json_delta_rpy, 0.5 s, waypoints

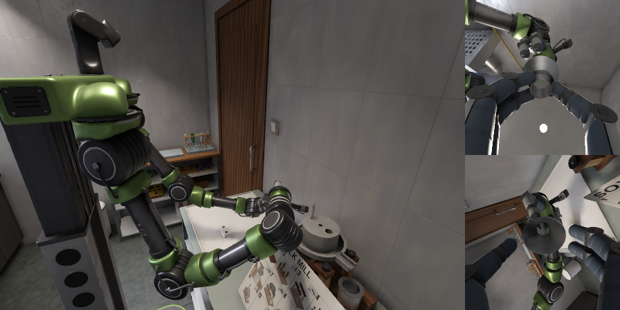R 518 -250 390, 35 74 -57, -40 -44 -81, 62, tips 0 -40 145, 12 39 146, -12 39 146. L 544 -202 353, -39 -75 54, 92 -25 31, 16, tips 0 17 145, 12 -17 146, -12 -15 145. Base. Camera 155 -781 805, 35 86 -36, 92 -38 -1

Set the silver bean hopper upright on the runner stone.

{"right": {"position": {"x": 12.6, "y": 23.3, "z": -21.2}, "rotation": {"roll": 0.3, "pitch": -1.4, "yaw": -1.5}, "thumb": {"thumb_x": 0.0, "thumb_y": -0.6, "thumb_z": -0.2}, "index": {"index_x": 0.0, "index_y": 0.1, "index_z": -0.2}, "middle": {"middle_x": 0.0, "middle_y": 0.1, "middle_z": -0.2}}, "left": {"position": {"x": 0.0, "y": 0.2, "z": 0.2}, "grip": 0.00, "thumb": {"thumb_x": 0.0, "thumb_y": -9.1, "thumb_z": -2.9}, "index": {"index_x": 0.0, "index_y": 8.8, "index_z": -2.9}, "middle": {"middle_x": 0.0, "middle_y": 7.5, "middle_z": -2.5}}, "base": {"forward": 0.0, "left": -0.1, "turn_left": 0.0}}
